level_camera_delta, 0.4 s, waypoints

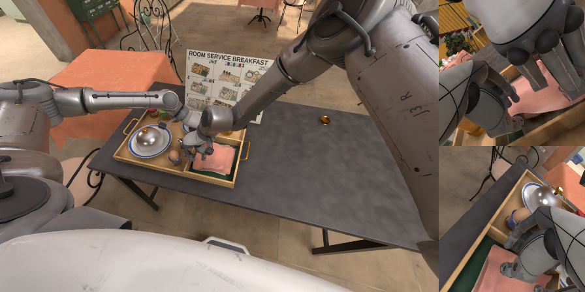R -84 576 352, 16 99 -4, -96 16 25, 27, tips 15 31 135, 26 71 136, 7 77 137, -11 44 71. L -63 593 444, 16 99 -4, -96 17 24, 24, tips 15 -31 134, 26 -70 135, 7 -71 135, -11 -44 71. Base. Head 14 54. Camera 1478, 0 82 58, 100 0 0

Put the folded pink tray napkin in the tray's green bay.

R540450488504506511497t500500500i500500500m500494499r500500500 L501477500500500501499t500501500i500500500m500500500r500500500 B500500500
